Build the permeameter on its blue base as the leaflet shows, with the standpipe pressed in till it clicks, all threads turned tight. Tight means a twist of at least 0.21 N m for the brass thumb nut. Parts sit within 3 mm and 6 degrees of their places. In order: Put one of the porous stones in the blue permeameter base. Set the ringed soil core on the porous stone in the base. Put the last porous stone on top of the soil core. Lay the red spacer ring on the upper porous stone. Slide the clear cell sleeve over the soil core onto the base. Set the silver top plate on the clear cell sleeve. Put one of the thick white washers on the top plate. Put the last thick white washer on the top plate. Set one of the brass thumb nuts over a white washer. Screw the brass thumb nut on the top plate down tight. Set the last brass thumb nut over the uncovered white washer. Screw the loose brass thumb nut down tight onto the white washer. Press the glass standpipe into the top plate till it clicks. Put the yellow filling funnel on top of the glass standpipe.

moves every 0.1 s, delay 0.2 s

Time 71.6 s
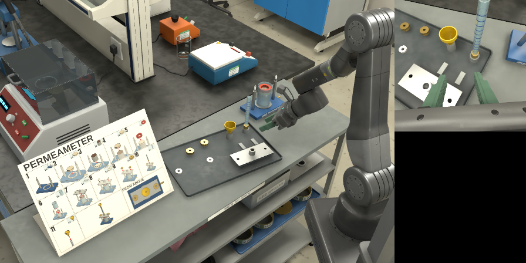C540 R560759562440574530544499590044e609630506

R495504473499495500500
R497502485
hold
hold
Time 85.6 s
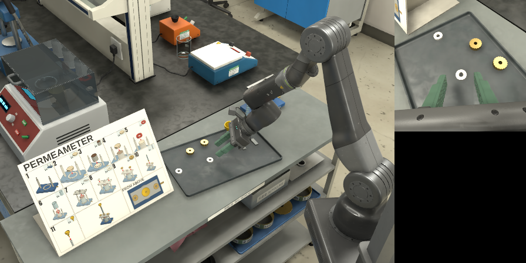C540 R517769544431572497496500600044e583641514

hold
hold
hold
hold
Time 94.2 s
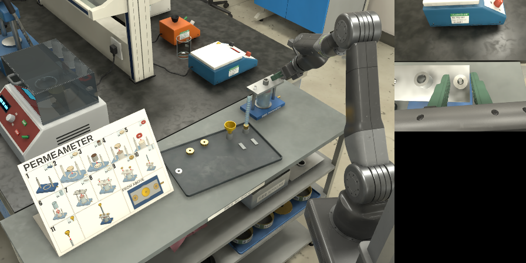C540 R580751636452572550572500570033e612645536

R488473471500494500500
R474473464500490500500
R467475462500488500500
R464478461500488501511
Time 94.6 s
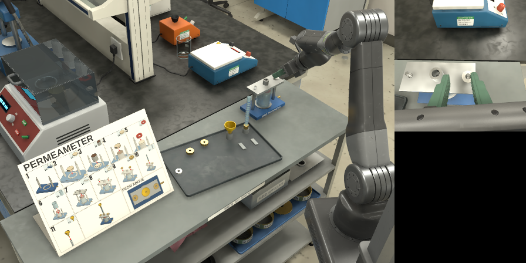C540 R578741627449572547568500574033e612638525

R463481460500488501500
R462487459500487500500
R461492458500487500500
R461498458500487501500
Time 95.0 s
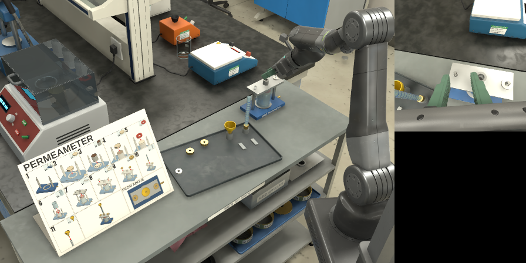C540 R562733610441572538553500584034e610633514

R461502458500487501500
R462506458499488501500
R462508458499488500500
R463509458500488500500
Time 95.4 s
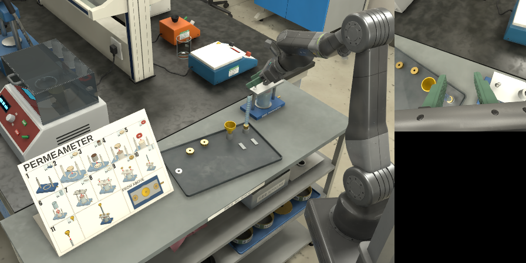C540 R545733592435571526537500593044e606631508

R463510458500488501500
R463510458500488501500
R463512459500488501500
R464515459500487501500
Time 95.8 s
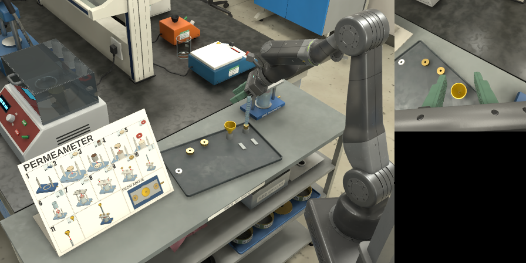C540 R528737575431571514520500598044e600632505

R465518460500487501500
R466521461500488500500
R468525462500488500500
R469528464500488501500
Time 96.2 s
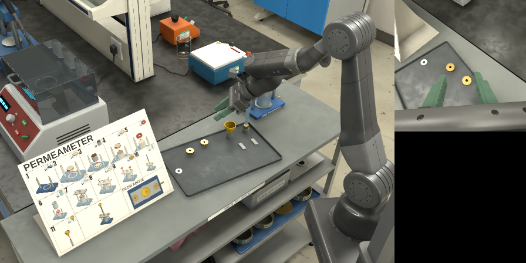C540 R512744557429571501501500600044e591634505

R470530466500488501500
R471532466499488501500
R473532467499488501500
R477528472500489500500
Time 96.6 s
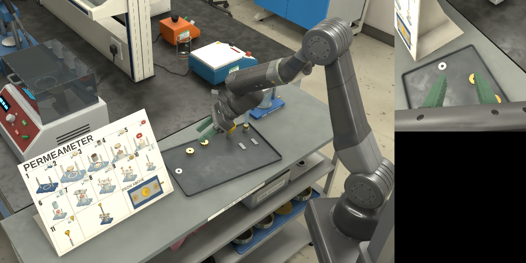C540 R498757542430571489484500599044e577642508

R483521479500492500500
R490512487500496501500
R497504494500498501500
hold
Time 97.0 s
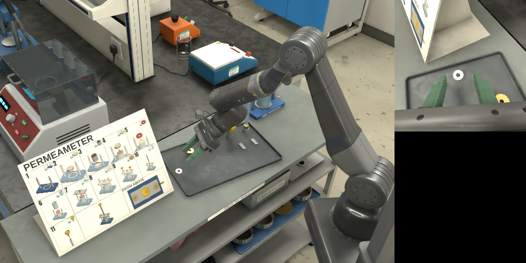C540 R489769531432570479470500595044e568648510

hold
R501499500
hold
R501499500
R502499501
hold
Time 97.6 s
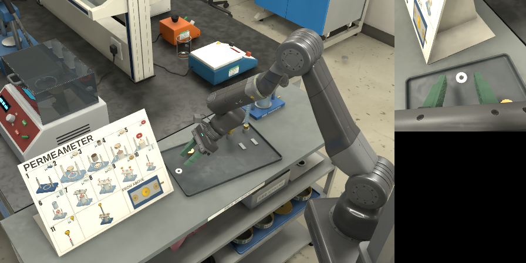C540 R488769531432570478469500595044e567649510

hold
hold
R497506497
R493514496
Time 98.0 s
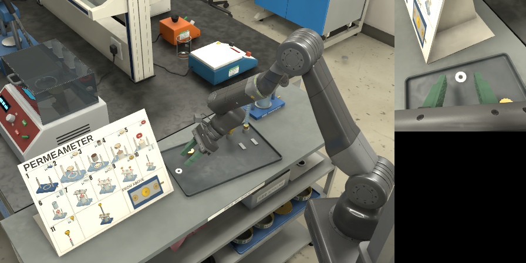C540 R489769531432570478469500595044e568649510

R489520495
R489521496
R492517497
R495512497
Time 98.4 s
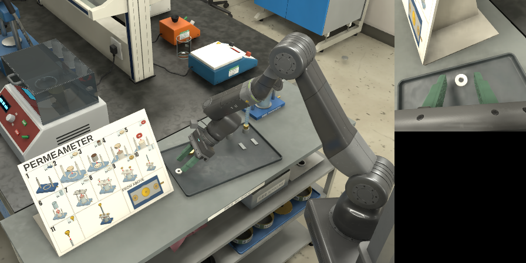C540 R484777529432570478469500595044e562654512

R498506498
hold
hold
R501499499
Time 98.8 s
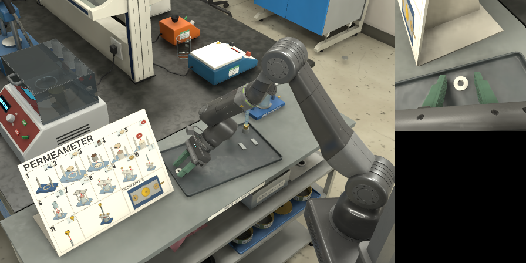C540 R483780529432570478469500595044e559657513

hold
hold
R501499500500500500460
R501499500500500500460
R501499499500500500460
R501499499500500500460
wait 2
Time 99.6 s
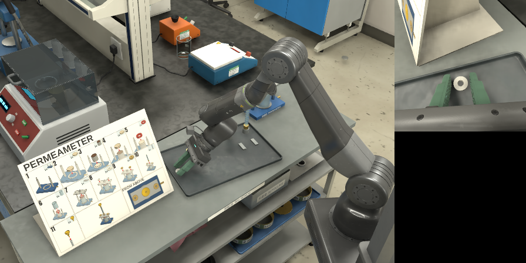C540 R483780529432570478469500595023e559657513

R501494500
R502483501
R509474508500503500500
R520469519500507500500
R529469529500510500500
